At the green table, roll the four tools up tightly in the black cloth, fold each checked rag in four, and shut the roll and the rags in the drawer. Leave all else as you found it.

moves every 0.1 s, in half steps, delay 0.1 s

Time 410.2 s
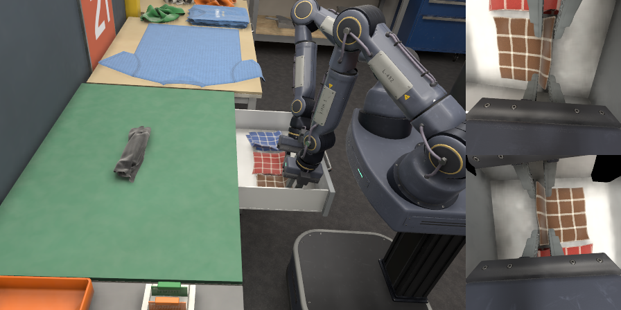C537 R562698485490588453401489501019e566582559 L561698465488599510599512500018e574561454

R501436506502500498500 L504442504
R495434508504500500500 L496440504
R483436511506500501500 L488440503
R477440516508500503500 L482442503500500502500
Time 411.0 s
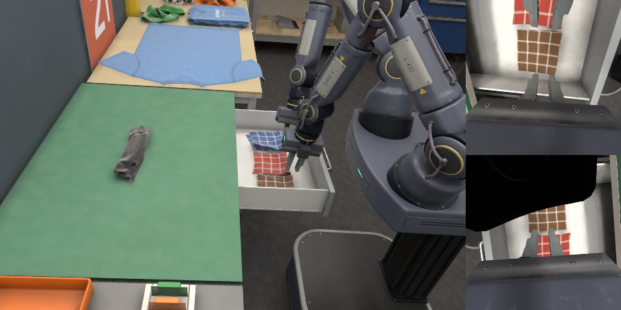C537 R555672491489591461401488500019e577544537 L556674468489599509599511500018e582542441

R464448525508500503500 L467446511496500504500e523474488
R462456527510500503500 L465452509
R455464532510500501500 L459456509498500502500
R451472534512502499500 L455466510
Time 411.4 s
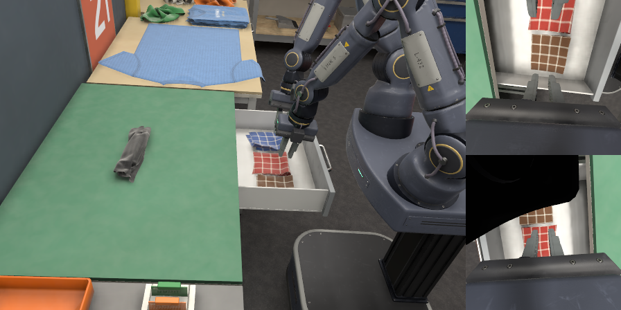C537 R547663497487593467401486500019e583535527 L549664470487599507599513500018e585538438

R447476539512502499500e496490456 L449470512498500500500
R447480539512502499500e491496461 L447476510498500498500
R447482541510500497500 L443478511498500498500
R447482541510500497500 L443480513498500498500
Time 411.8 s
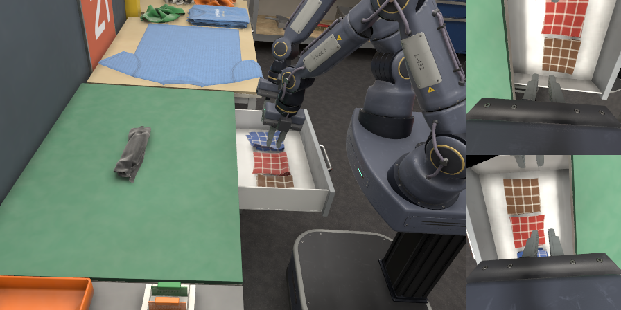C537 R536658505488596474401487500019e582534519 L538658472488599505599512500018e581540436

R447480539512502499500 L443480513498500498500
R445480539512502499500 L443480513
R445480539512500497500 L443480511498500498500
R447482541512500497500 L445480511
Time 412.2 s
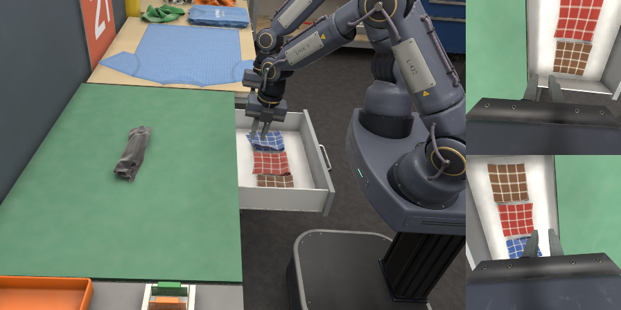C537 R525654513489598481401489500019e578536516 L526654475489599504599511499018e576544435

R445480539512502499500 L443480513498500498500
R445480539510502499500e474518482 L443478513498498498500
R445480539510502499500 L443478513
R447480539510500499500 L445480511498500498500
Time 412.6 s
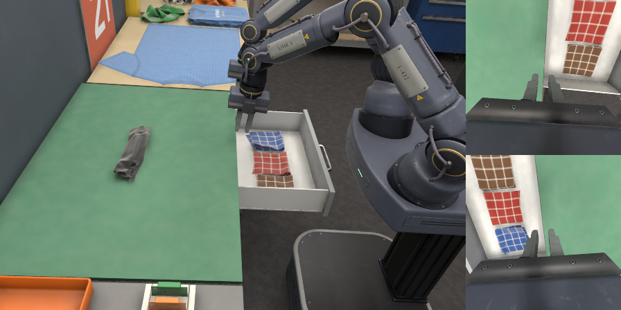C537 R513651522491599488400491500019e573539513 L514650478491600502600509500018e571549437

R447478541512502499500 L443478511
R447480541512502499500 L443480511498500498500
R447480539512502497500 L443478513
R451482536510500497500 L449482510498500498500
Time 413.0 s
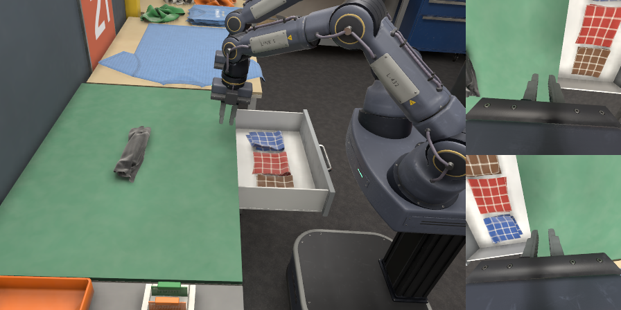C537 R502647530492600496400492501019e568544511 L502646480493600500600507500018e565558439

R470486521506500499500 L468488507
R491494507 L490496501
hold
R502498498
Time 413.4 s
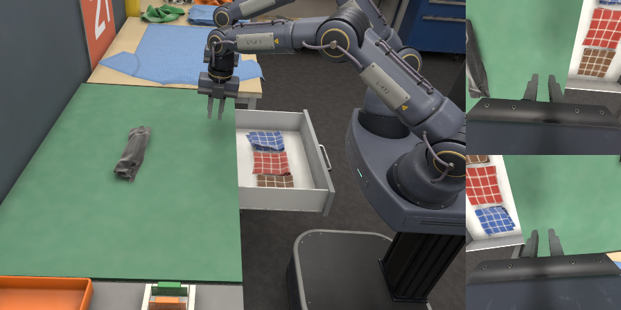C537 R497645534493600500400493500019e565547512 L496645482493600500600507500018e563562440

B501500500
B509500500
B523500500
B539500499
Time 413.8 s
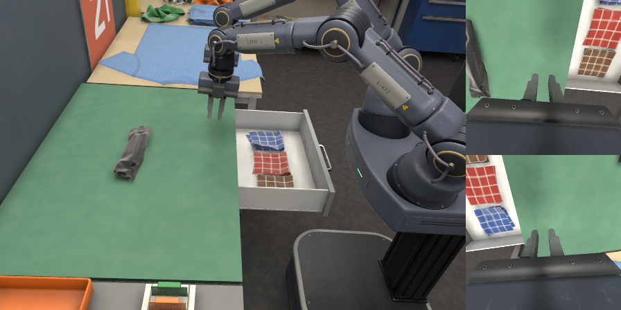C537 R495644534493600500400493500019e561547512 L495644482493600500600507500018e559562440

B550500499
B555500499
B555500499
B551500499
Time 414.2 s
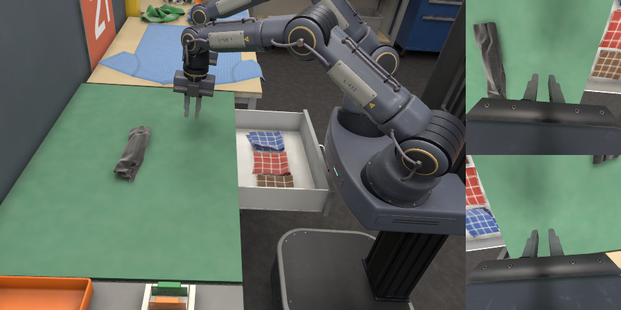C537 R474645534493600500400493501019e540547512 L474645482493600500600507499018e537562440

B541500499
B526500500
hold
hold
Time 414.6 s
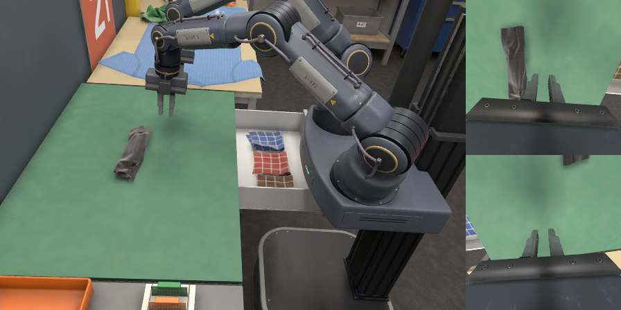C537 R459645535493600500400493501019e529546512 L459645483493600500600507499018e526561440

hold
hold
hold
hold
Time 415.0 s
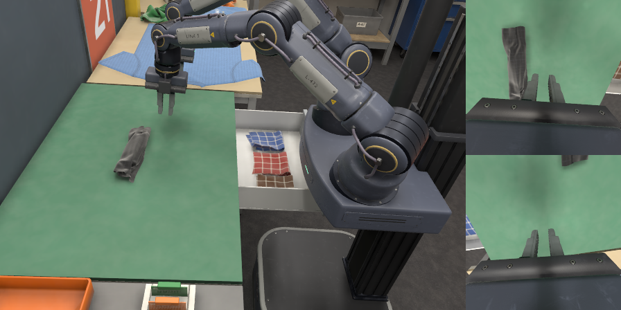C537 R460645535493600500400493501019e529547512 L460645483493600500600507499018e526562441

hold
R486508471500500500540 L486508471500500500540
R469518442500500500540 L469518442500500500540
R457524423500500498540 L458526425500500498540
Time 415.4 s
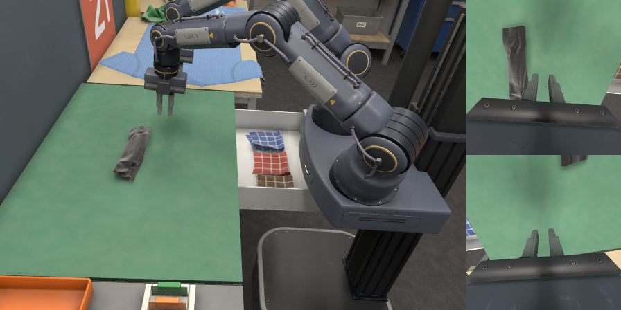C537 R458646531493600499400493501019e526549510 L458646479493600500600507499018e524563438

R460520427502500500540 L460522427500500500540
R460522429500500500540 L460522429500500500540
R462520429500500500540 L462520431500500500540
R460522429500500500533 L460524431500500500540
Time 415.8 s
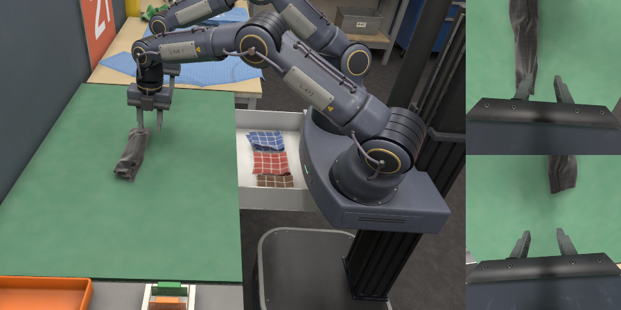C537 R449651517494600500400494501059e521557502 L449651465494600500600506499054e518567431

R460522429500500500500 L460522431500500500527
R460522429e471560462 L462522431
R464520435 L464520435
R478512458 L478514458500500500500
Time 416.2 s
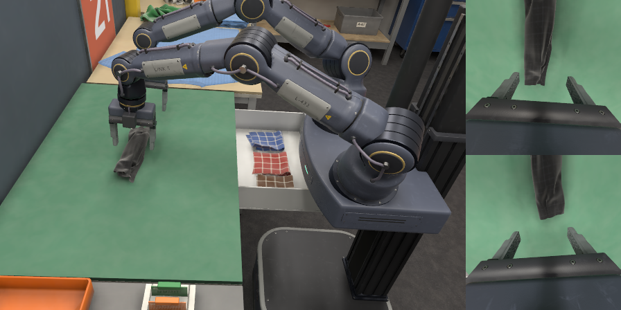C537 R440656502495600500400495501089e516567495 L440656451495600500600505499088e513574424

R493504485500500500500 L493504483
hold
hold
R502498500
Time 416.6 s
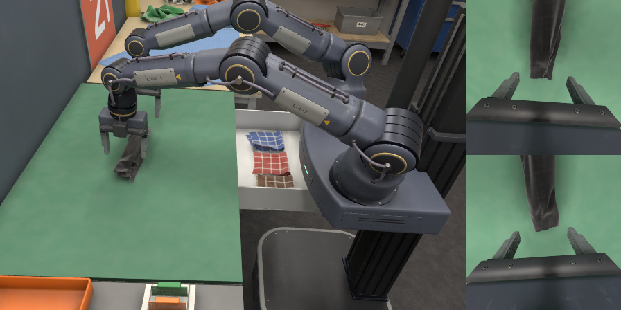C537 R438657499495600500400495501089e515569494 L438657447495600500600505499088e513575423

hold
hold
R502496500
hold
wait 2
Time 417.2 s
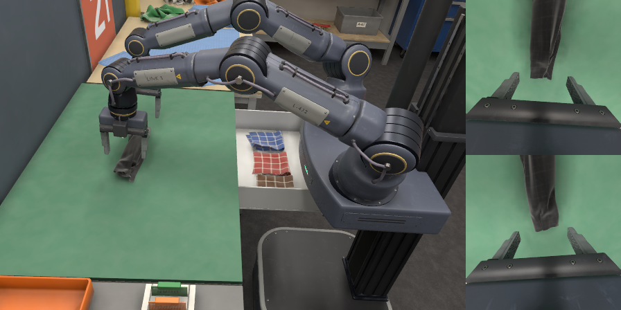C537 R438657499495600500400495501089e515569494 L438657447495600500600505499088e513575423

R498514498 L500514496502500498500
R496530496500500498500 L498530494
R494542497 L497542492500498498500
R496540496500500498500 L498538494500500498500
R498538496500500498500 L499538494
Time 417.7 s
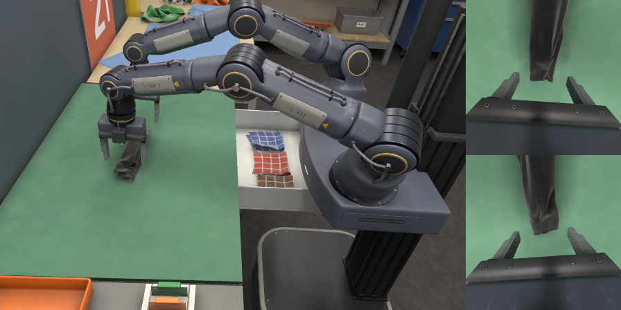C537 R437663498496600500400496501089e512575495 L437663446496600500600504500088e511582423

R498538496 L500538496
R500540496 L502540498
R502536498 L502536498
R502522500 L502522498
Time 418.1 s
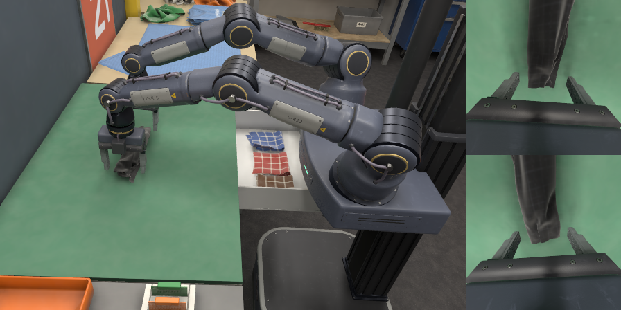C537 R436672497497600500400497501089e510582495 L437672446497600500600503499088e509587423

hold
R502498500 L504498500
hold
hold
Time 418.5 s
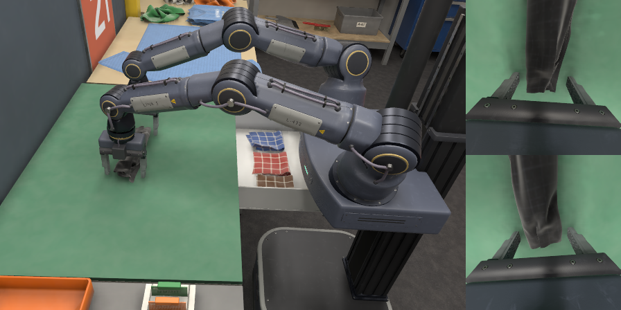C537 R436674498497600500400497501089e510582495 L437674446497600500600503499088e509588423

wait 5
L504500500
R502502500 L504502500
L502502500
R502504500 L502502500
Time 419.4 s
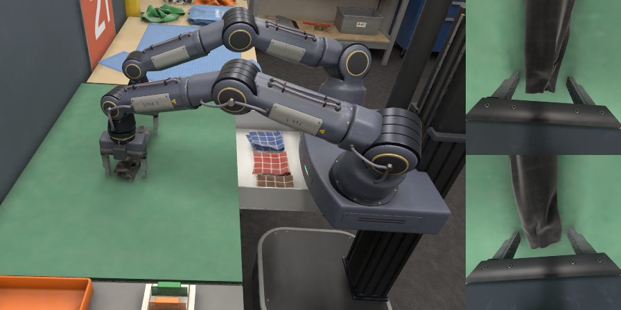C537 R436674498497600500400497501089e510583495 L437674446497600500600503499088e509588423

R502502500 L502504500
R504504500
L502504500
R502504500
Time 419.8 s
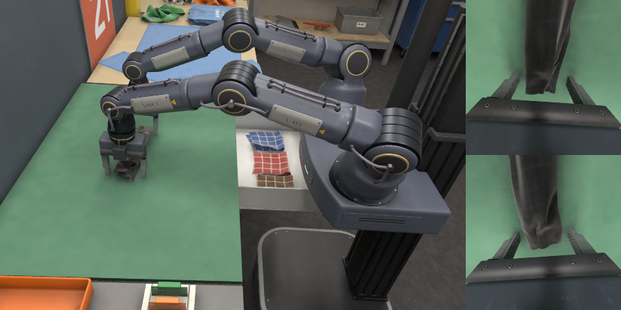C537 R436674498497600500400497501088e510583495 L437674446497600500600503499088e509589423

hold
hold
R504504500500500502460 L502504500500498502460
R504504500500500502460 L502502500500498502460
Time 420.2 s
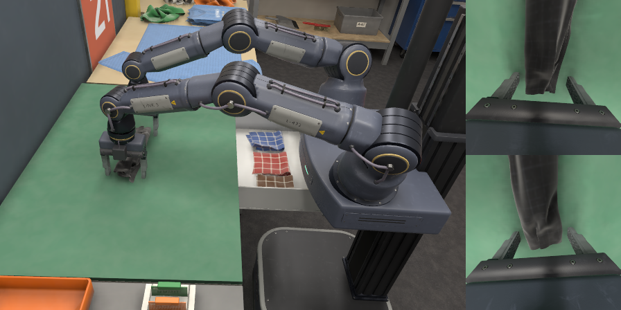C537 R436674498497600500400497501088e510583495 L437674446497600500600503499088e509589423

R502504500500500500460 L502502500500500502460
R498502500500500502460 L498502500500500502460
R498502500500500502460 L498502498500500502460
R498500500500500502490 L498502498500500502460
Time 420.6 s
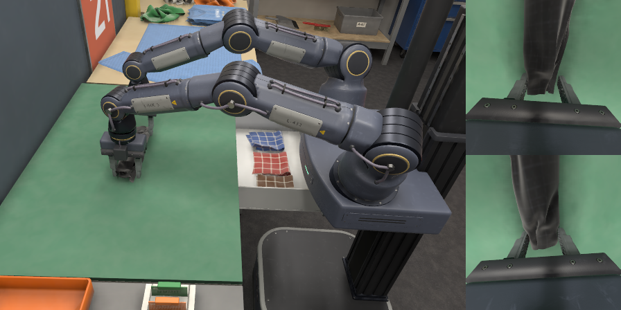C537 R437675498498600500400498501039e510584495 L438675446498600500600502500049e509589423

R498502498500500502490 L498500498500500502490
R502502500500500502490 L498500498500500504490
R502502500500500502490 L498500498500500504490
R506502499500500500490 L500500498500500502492
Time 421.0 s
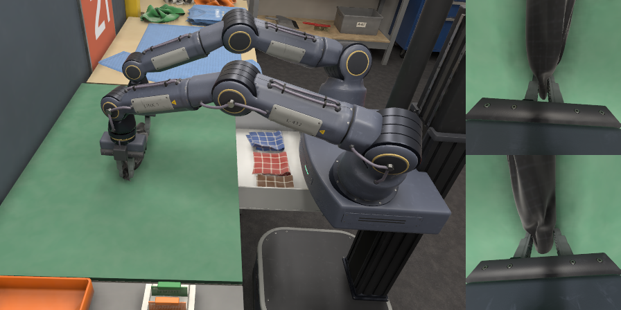C537 R437675498497600500400497501034e510583495 L437675446497600500600503500029e509588423

R500502500500500502490 L504502500500500500490
R500502500500500500491 L504504502500500500490
R502502500500500500490 L500502500500500500490
R502502500500500500490 L502502500500500500490
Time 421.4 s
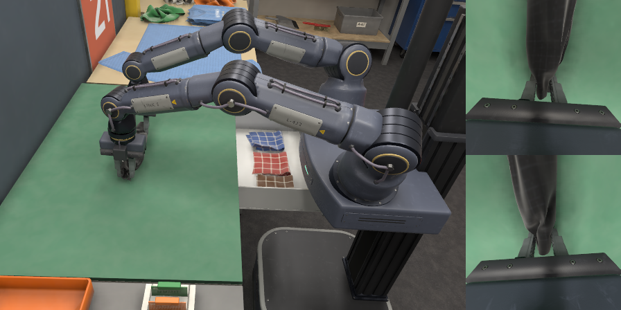C537 R436675498497600500400497501028e510584495 L437675446497600500600503500028e509589423

R502502500500500502490 L504502500500500500490
R502502500500500502491 L504504500500500500490
R502502500500500502491 L504504500500500500490
R502502500500500500491
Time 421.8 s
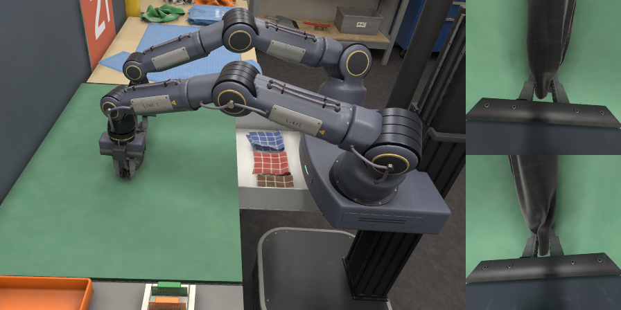C537 R436675498497600500400497501018e510583495 L437675446497600500600503500028e509589423

L504502500
R500500498500500500495 L498502500500500502491
R500502500 L498502500500500502491
L498500500500500502490
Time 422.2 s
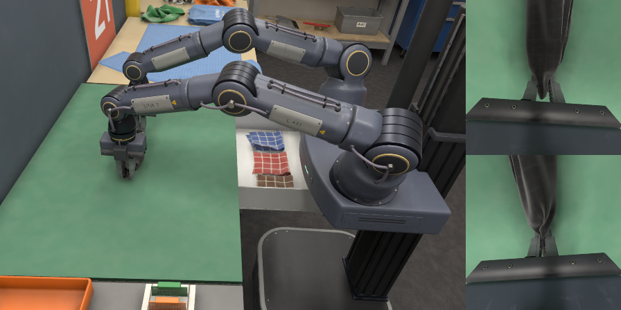C537 R436675497497600500400497500004e510584495 L437675446498600500600502500014e509589423

R502502500 L498500500500500502493
hold
L500500498500500502495
hold
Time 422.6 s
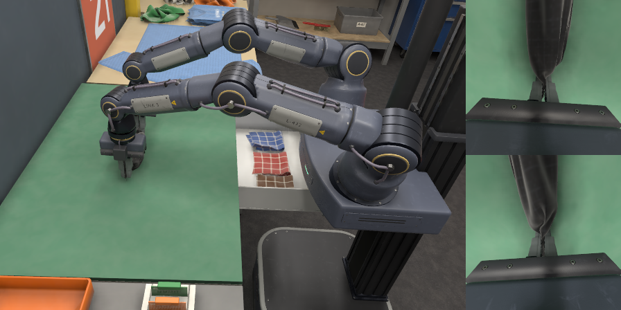C537 R436675497497600500400497500004e510583495 L437675446497600500600503500003e509589423

L500502498
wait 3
L502500498
hold
hold
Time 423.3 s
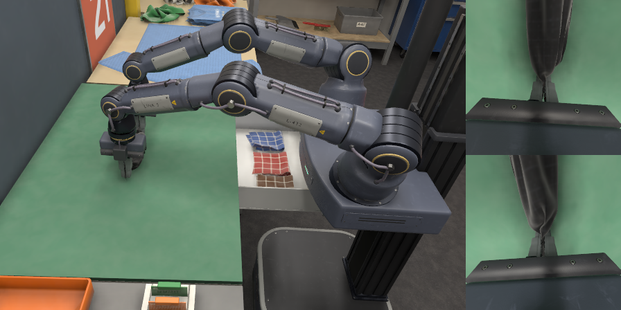C537 R436675497497600500400497500004e510583495 L437675446497600500600503500003e509588423

R504486502 L502484500
R508470501 L506468499
R514458503 L512458503
R518458504 L516458505
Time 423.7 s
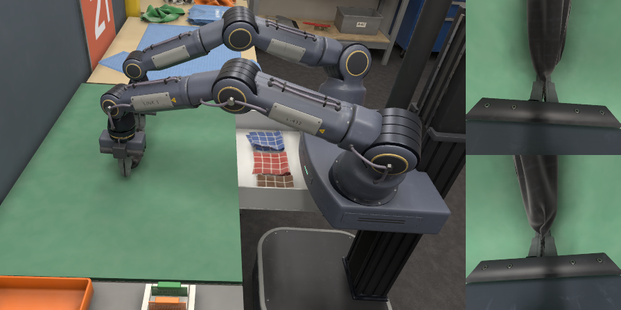C537 R437671498497600500400497500004e511578495 L437671446497600500600503500003e510584423

R523462508 L521464508
R525468510 L525468508
R531470511 L531470509
R533474513 L533472511
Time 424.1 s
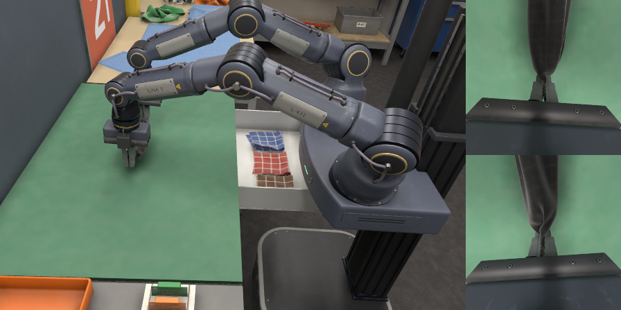C537 R441664499497600500400497501004e515569495 L441664447497600500600503500003e513575423

R535480513 L535482513
R535486515 L537486515
R539490515 L539492515
R539492515 L539492515
